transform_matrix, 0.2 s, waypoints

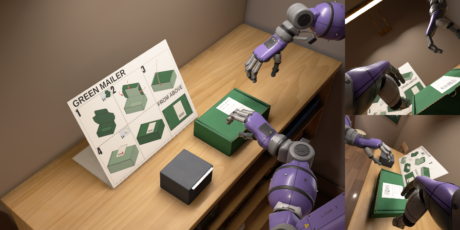R 555 -172 171, 0 0 -100, 55 83 1, 60, tips 15 10 125, 21 84 125, 4 85 126, -13 85 122. L 522 54 134, 78 -13 -62, -61 10 -79, 40, tips 14 -19 124, 21 -74 125, 3 -75 125, -12 -75 121. Base. Camera 150 934 1035, 42 -60 -68, -82 -58 0
right matrix: -0.833 0.553 0.005 0.555 0.553 0.833 0.004 -0.172 -0.001 0.006 -1.000 0.171; gripper: 0.060; thumb: 0.015 0.010 0.125; index: 0.021 0.084 0.125; middle: 0.004 0.085 0.126; ring: -0.013 0.085 0.122
left matrix: -0.170 -0.607 0.776 0.522 -0.985 0.103 -0.135 0.054 0.002 -0.788 -0.616 0.134; gripper: 0.040; thumb: 0.014 -0.019 0.124; index: 0.021 -0.074 0.125; middle: 0.003 -0.075 0.125; ring: -0.012 -0.075 0.121
base: 0.000 0.000 0.000

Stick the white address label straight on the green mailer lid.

right matrix: -0.766 0.643 -0.003 0.554 0.643 0.766 -0.001 -0.210 0.001 -0.003 -1.000 0.186
left matrix: -0.169 -0.607 0.776 0.522 -0.986 0.103 -0.134 0.054 0.001 -0.788 -0.616 0.134; thumb: 0.015 -0.019 0.124; middle: 0.004 -0.075 0.125
